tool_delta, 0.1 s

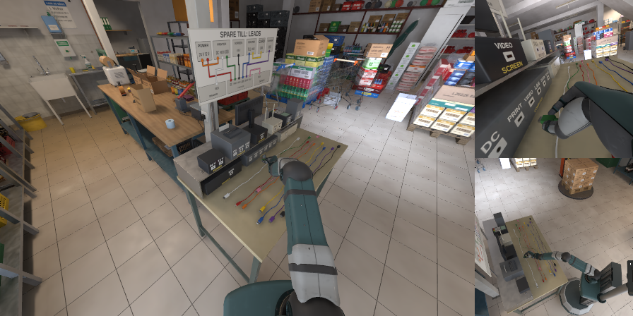R 193 714 846, -50 58 65, 78 -3 62, 2, tips 15 32 124, 16 59 125, 6 39 69. Base. Head -3 39. Camera 770, 0 63 77, 100 0 0

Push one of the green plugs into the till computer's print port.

R505499510501500499498t501513496i502487495m500500500 B500500500
